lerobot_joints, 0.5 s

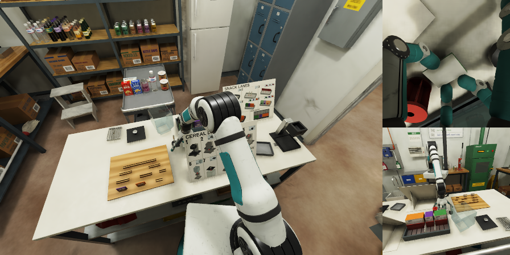R joints -27 51 90 0 38 15, 582 262 23, 0 0 -100, 98 19 0, 35, tips 0 -27 132, 97 -31 142, 14 20 132, -14 20 132, -97 -31 141. Torso joints 771. Base. Camera 21 194 854, 65 4 -76, 7 -100 0
{"j1.pos": -26.5, "j2.pos": 51.3, "j3.pos": 90.3, "j4.pos": 0.4, "j5.pos": 38.4, "j6.pos": 15.1, "grip.pos": 22, "thumb_x.pos": 0.0, "thumb_y.pos": -26.7, "thumb_z.pos": 132.5, "index_x.pos": 96.5, "index_y.pos": -31.2, "index_z.pos": 141.8, "middle_x.pos": 14.1, "middle_y.pos": 19.8, "middle_z.pos": 132.4, "ring_x.pos": -14.3, "ring_y.pos": 20.3, "ring_z.pos": 132.3, "little_x.pos": -96.5, "little_y.pos": -31.4, "little_z.pos": 141.3, "t1.pos": 770.9, "forward.pos": 0.0, "left.pos": 0.0, "turn_left.pos": 0.0}

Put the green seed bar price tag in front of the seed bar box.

{"j1.pos": -26.5, "j2.pos": 48.2, "j3.pos": 91.2, "j4.pos": 0.4, "j5.pos": 40.5, "j6.pos": 15.1, "grip.pos": 13, "thumb_x.pos": 0.0, "thumb_y.pos": -23.4, "thumb_z.pos": 130.6, "index_x.pos": 95.9, "index_y.pos": -30.8, "index_z.pos": 142.3, "middle_x.pos": 12.9, "middle_y.pos": 17.2, "middle_z.pos": 130.7, "ring_x.pos": -12.6, "ring_y.pos": 17.7, "ring_z.pos": 130.5, "little_x.pos": -93.1, "little_y.pos": -30.6, "little_z.pos": 143.1, "t1.pos": 770.9, "forward.pos": 0.2, "left.pos": -0.1, "turn_left.pos": 0.0}
